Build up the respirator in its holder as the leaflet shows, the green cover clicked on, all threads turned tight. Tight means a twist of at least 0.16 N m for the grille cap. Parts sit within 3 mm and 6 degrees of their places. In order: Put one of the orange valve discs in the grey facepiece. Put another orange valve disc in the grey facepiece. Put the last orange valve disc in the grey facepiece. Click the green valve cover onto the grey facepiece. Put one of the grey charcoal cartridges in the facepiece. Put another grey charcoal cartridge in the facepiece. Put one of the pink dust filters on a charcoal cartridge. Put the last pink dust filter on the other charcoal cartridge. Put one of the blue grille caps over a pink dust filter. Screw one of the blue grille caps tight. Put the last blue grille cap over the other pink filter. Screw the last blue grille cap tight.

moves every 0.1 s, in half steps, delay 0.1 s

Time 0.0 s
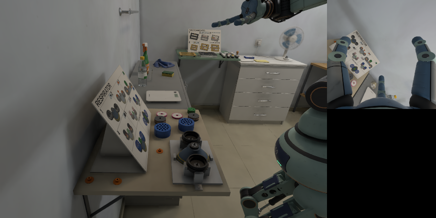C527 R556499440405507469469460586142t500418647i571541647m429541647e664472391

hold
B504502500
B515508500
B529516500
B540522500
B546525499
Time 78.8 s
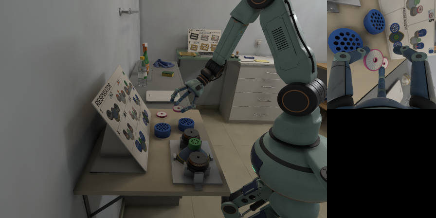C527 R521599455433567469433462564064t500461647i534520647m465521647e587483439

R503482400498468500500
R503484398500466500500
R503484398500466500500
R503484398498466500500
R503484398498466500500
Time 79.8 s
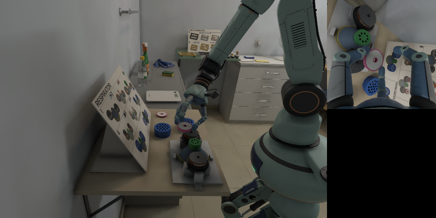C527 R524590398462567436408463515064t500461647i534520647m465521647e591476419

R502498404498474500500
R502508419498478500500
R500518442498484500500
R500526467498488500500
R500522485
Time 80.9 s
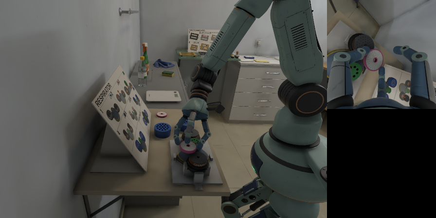C527 R525594376477567429407462495064t500461647i534520647m465521647e584478414

hold
R515500488498500499500
R531500477
R536504472498500499500
R533508475
R521510484
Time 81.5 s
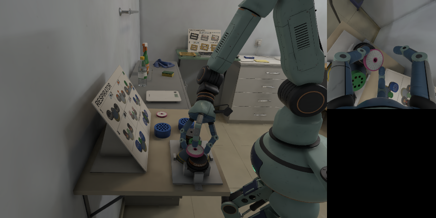C527 R532595371478566428407463495064t500461647i534520647m465521647e586477412

R509512494
R502512500
R500512500
R500512500
R500510500
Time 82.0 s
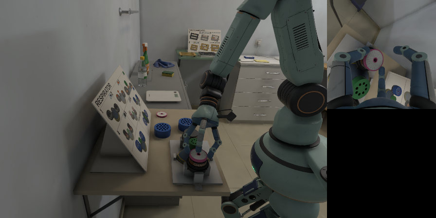C527 R533598370478566428407463495064t500461647i534520647m465521647e584478412

R500506500
hold
R500502500
hold
Rt500501500m501498500
Rm500499500
Rt500499500i501501500m499500500
Rt500497500i503502500m497501500
Rt500494500i505503500m495502500
Rt500494500i504502500m495502500
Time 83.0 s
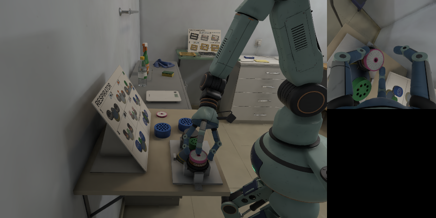C527 R533599370478566428407463495066t500460647i535520647m465523647e583478412

Rt500496500m498500500
R500498500t500499500
hold
hold
hold
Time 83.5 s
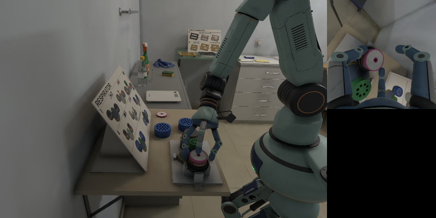C527 R533599370478566428407463495074t500455647i539522647m461523647e583478412

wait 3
R500484500
R499466504500502500500t500499500i502501500m499500500
R496456524500508500500
R490454550500514500500
R485468578500520500500
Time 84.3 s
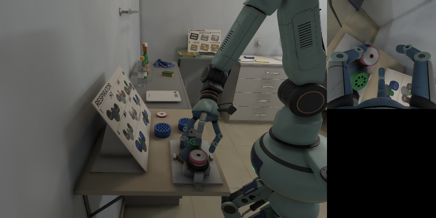C527 R532591374475566429407463499076t500454647i540523647m461523647e590475412

R481488596500522500500
R479502603500524500500
R479508604500526500500
R479510604500528502500
R479512604500528502500
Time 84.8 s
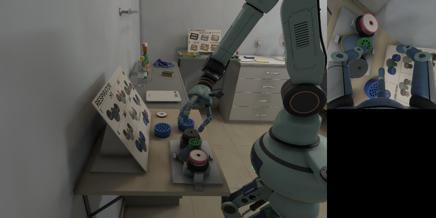C527 R527589400459565436409463520076t500454647i540523646m460523647e593474417

R479512604502530500500
R479512603502530500500
R479512604502530500500
R477512605502530500500
R477510605500530502500
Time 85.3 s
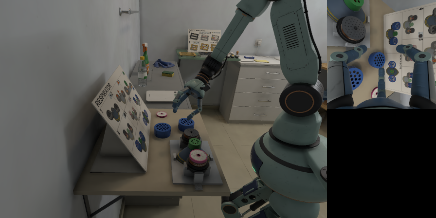C527 R521592429444565450418463544076t500454647i540523646m460523647e590477426

R479510604500530502500
R479512604502528500500
R477512605502528500500
R479514603502528501500
R480520598502526501500
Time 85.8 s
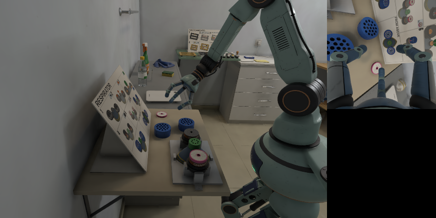C527 R515595459432565466432463564076t500454647i540523646m460523647e586482437

R483528585500522500500
R484534568500518500500
R490534542502512501500
R497530519502508501500
R500518506500506500500
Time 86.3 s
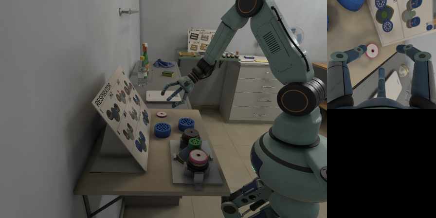C527 R511603477427565477443462573076t500454647i540523646m460523647e582490448

hold
hold
hold
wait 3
R486510495
R473522492
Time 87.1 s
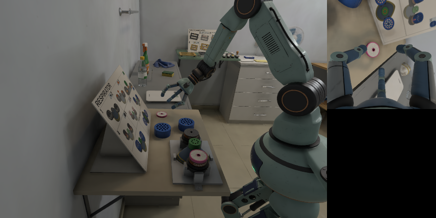C527 R511604477427565479445462574076t500454647i540523646m460523647e580491449

R464536489
R461546485
R468548488
R478540493
R489528497
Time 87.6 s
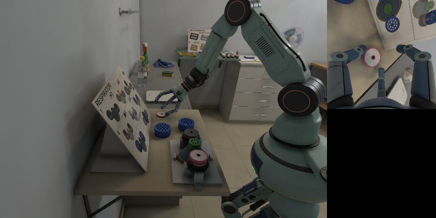C527 R502614474427565479445462574076t500454647i540523646m460523647e573498452

R496516499
R500508500
Rt500505500i496498500m504496500
hold
Ri496498500m504496500
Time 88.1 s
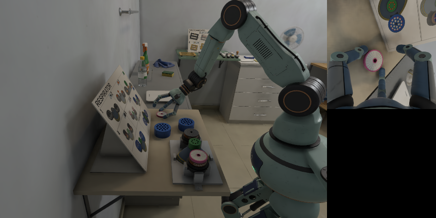C527 R501618474427565478445463575074t500457646i540523647m462524647e571501453

R498504500i499499500m500498500
Rt500504499i494497499m506495498
Rt500508499i489494498m511492497
Rt500510498i487492497m513491496
Rt500508498i493496498m510492497
